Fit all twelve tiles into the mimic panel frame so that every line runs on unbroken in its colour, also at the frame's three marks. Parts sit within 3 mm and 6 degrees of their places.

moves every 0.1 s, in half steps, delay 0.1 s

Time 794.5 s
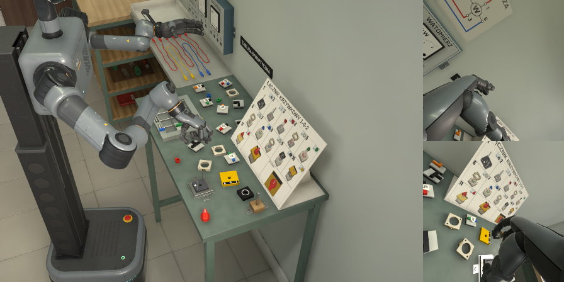C542 R481784568504596472598492484039t517508616i527584617m506544575r487540567e427729503 L472727674556487418418505444096t517513622i529394623m506393625r482393621e340755709

R512492393496480500500e427444424
R512492393496480498500e423438433
R512494393498480499500
R510496392497480501500
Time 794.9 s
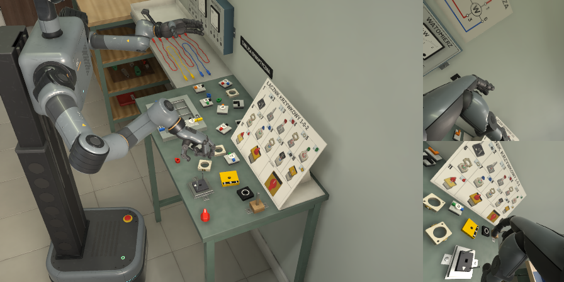C542 R484783545509595471600491499039t517508616i527584617m506544575r487540567e411717486 L472727674556487418418505444096t517513622i529394623m506393625r482393621e340754709

R512494393496480498500
R512496393496480498500
R511498395498480499500
R509498409498482499500
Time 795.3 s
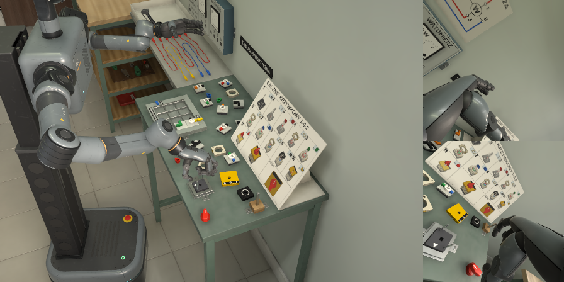C542 R487782522514594470598491515039t517508616i527584617m506544575r487540567e395704478 L472727674556487418418505444096t517513622i529394623m506393625r482393621e340755709

R507498428498486499500
R505500452498490499500
R505500471
R501500487500498500500
